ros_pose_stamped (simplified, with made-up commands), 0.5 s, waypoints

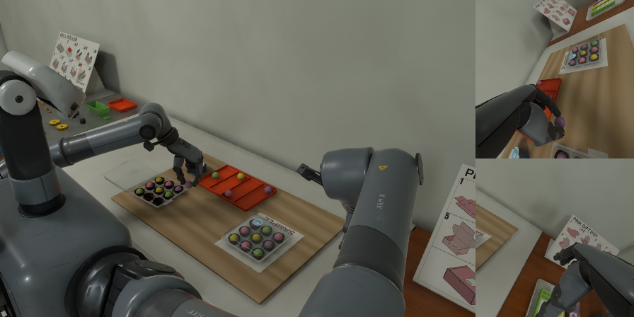R 482 -326 242, -1 1 -100, 99 -13 -1, 96, tips 17 -13 122, 29 106 123, 6 107 125, -18 107 121. L 524 274 86, -3 6 -100, -73 68 7, 7, tips 17 -30 124, 25 -64 125, 6 -44 71, -13 -40 64. Camera -87 -590 750, 60 63 -49, 72 -69 -1
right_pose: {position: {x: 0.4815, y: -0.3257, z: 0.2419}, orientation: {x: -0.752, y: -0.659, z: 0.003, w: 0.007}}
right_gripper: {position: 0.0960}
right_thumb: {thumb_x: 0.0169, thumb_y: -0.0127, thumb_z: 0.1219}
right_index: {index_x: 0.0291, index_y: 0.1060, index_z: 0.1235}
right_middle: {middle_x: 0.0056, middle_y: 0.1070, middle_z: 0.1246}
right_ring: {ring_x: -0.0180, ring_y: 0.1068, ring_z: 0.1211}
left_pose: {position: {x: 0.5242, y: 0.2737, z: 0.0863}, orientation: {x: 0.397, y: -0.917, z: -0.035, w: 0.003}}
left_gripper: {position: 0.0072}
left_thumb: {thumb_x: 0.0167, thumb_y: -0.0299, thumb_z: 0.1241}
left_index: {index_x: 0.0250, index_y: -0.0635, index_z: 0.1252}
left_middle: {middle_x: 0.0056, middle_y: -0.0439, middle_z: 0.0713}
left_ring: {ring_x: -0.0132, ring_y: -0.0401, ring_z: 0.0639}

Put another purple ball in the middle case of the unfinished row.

right_pose: {position: {x: 0.4813, y: -0.3252, z: 0.2418}, orientation: {x: -0.751, y: -0.660, z: 0.004, w: 0.006}}
left_pose: {position: {x: 0.4494, y: 0.3593, z: 0.0773}, orientation: {x: 0.503, y: -0.864, z: -0.008, w: 0.004}}
left_gripper: {position: 0.0000}
left_thumb: {thumb_x: 0.0174, thumb_y: -0.0327, thumb_z: 0.1236}
left_index: {index_x: 0.0252, index_y: -0.0616, index_z: 0.1248}
left_middle: {middle_x: 0.0056, middle_y: -0.0439, middle_z: 0.0712}
left_ring: {ring_x: -0.0131, ring_y: -0.0401, ring_z: 0.0644}
